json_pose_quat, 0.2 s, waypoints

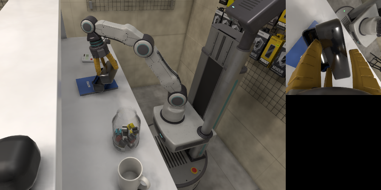R 415 -178 105, -25 13 -96, -86 42 28, 81. Camera 540 661 643, -29 -71 -64, -94 32 7
{"arm": {"position": [0.415, -0.178, 0.105], "rotation": [0.074, 0.526, -0.839, -0.121], "gripper": 0.081}}

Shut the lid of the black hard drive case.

{"arm": {"position": [0.416, -0.176, 0.106], "rotation": [0.070, 0.523, -0.842, -0.113], "gripper": 0.078}}
